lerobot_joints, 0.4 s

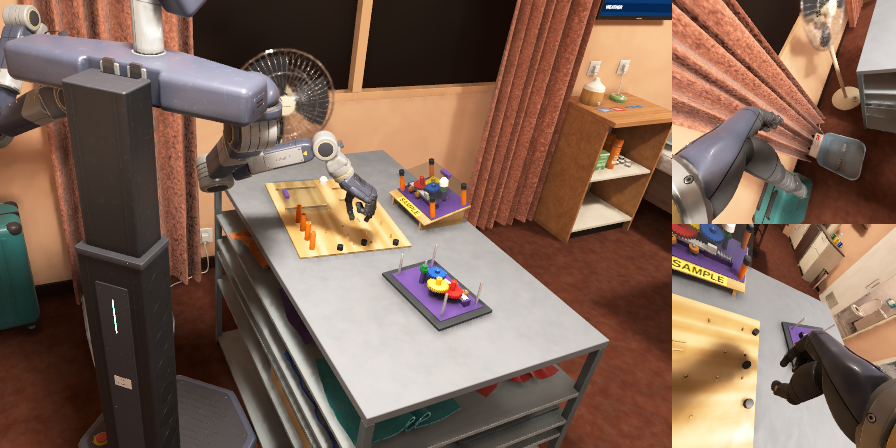R joints -43 45 93 117 -55 -70 12, 351 -428 124, 1 -1 -100, 18 -98 1, 14, tips 15 26 125, 15 67 125, 6 43 74, -10 40 66, -21 39 60. L joints 93 67 -43 99 75 -100 -10, 367 496 324, 0 0 -100, -100 0 0, 96, tips 15 12 123, 21 -106 124, 4 -106 125, -13 -107 122, -28 -104 102. Torso joints 660. Base. Camera -1013 -669 924, 84 19 -52, 28 -96 10
{"right_j1.pos": -43.1, "right_j2.pos": 45.1, "right_j3.pos": 92.5, "right_j4.pos": 117.0, "right_j5.pos": -54.8, "right_j6.pos": -70.1, "right_j7.pos": 11.8, "right_grip.pos": 14, "right_thumb_x.pos": 15.0, "right_thumb_y.pos": 26.3, "right_thumb_z.pos": 124.7, "right_index_x.pos": 15.2, "right_index_y.pos": 66.7, "right_index_z.pos": 125.3, "right_middle_x.pos": 6.3, "right_middle_y.pos": 43.3, "right_middle_z.pos": 74.0, "right_ring_x.pos": -10.1, "right_ring_y.pos": 40.2, "right_ring_z.pos": 65.7, "right_little_x.pos": -21.4, "right_little_y.pos": 38.7, "right_little_z.pos": 59.7, "left_j1.pos": 92.8, "left_j2.pos": 67.0, "left_j3.pos": -43.1, "left_j4.pos": 99.4, "left_j5.pos": 74.7, "left_j6.pos": -100.4, "left_j7.pos": -9.6, "left_grip.pos": 100, "left_thumb_x.pos": 15.0, "left_thumb_y.pos": 12.0, "left_thumb_z.pos": 123.1, "left_index_x.pos": 21.1, "left_index_y.pos": -105.7, "left_index_z.pos": 124.2, "left_middle_x.pos": 4.0, "left_middle_y.pos": -106.2, "left_middle_z.pos": 125.3, "left_ring_x.pos": -12.5, "left_ring_y.pos": -106.9, "left_ring_z.pos": 121.5, "left_little_x.pos": -28.1, "left_little_y.pos": -104.4, "left_little_z.pos": 102.2, "t1.pos": 659.8, "forward.pos": 0.0, "left.pos": 0.0, "turn_left.pos": 0.0}

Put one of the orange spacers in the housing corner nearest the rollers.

{"right_j1.pos": -68.7, "right_j2.pos": 51.4, "right_j3.pos": 101.6, "right_j4.pos": 122.1, "right_j5.pos": -74.7, "right_j6.pos": -72.6, "right_j7.pos": 40.7, "right_grip.pos": 15, "right_thumb_x.pos": 15.1, "right_thumb_y.pos": 26.3, "right_thumb_z.pos": 124.7, "right_index_x.pos": 15.0, "right_index_y.pos": 67.0, "right_index_z.pos": 125.3, "right_middle_x.pos": 6.2, "right_middle_y.pos": 43.1, "right_middle_z.pos": 73.9, "right_ring_x.pos": -10.2, "right_ring_y.pos": 40.7, "right_ring_z.pos": 65.2, "right_little_x.pos": -21.0, "right_little_y.pos": 38.8, "right_little_z.pos": 59.4, "left_j1.pos": 92.8, "left_j2.pos": 66.9, "left_j3.pos": -43.2, "left_j4.pos": 99.5, "left_j5.pos": 74.7, "left_j6.pos": -100.4, "left_j7.pos": -9.5, "left_grip.pos": 100, "left_thumb_x.pos": 15.0, "left_thumb_y.pos": 12.0, "left_thumb_z.pos": 123.1, "left_index_x.pos": 21.1, "left_index_y.pos": -105.7, "left_index_z.pos": 124.2, "left_middle_x.pos": 4.0, "left_middle_y.pos": -106.2, "left_middle_z.pos": 125.3, "left_ring_x.pos": -12.5, "left_ring_y.pos": -106.9, "left_ring_z.pos": 121.5, "left_little_x.pos": -28.1, "left_little_y.pos": -104.4, "left_little_z.pos": 102.2, "t1.pos": 660.1, "forward.pos": 0.0, "left.pos": 0.0, "turn_left.pos": 0.0}
